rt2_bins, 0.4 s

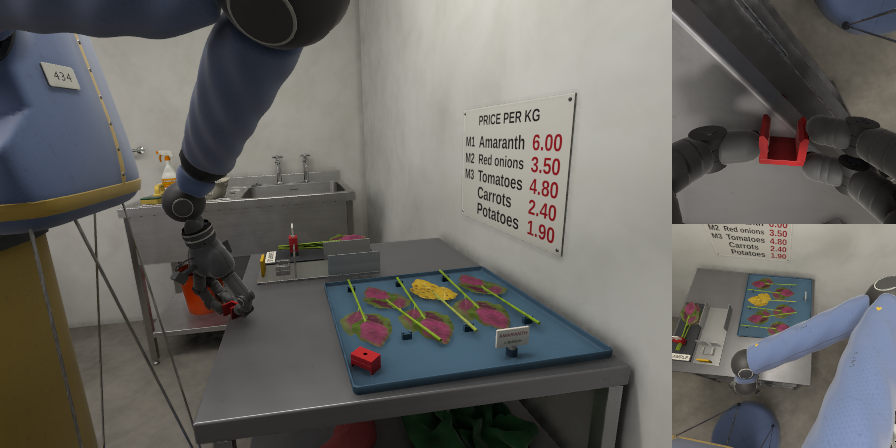R 402 -35 13, 18 22 -96, -77 64 0, 30, tips 0 -27 158, 15 25 160, -15 25 160. Base. Camera 614 -782 368, 3 97 -23, 100 -4 -6

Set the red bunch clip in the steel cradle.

0 142 125 137 113 143 120 230 128 128 128 128 128 128 128 128 128 128 128 128
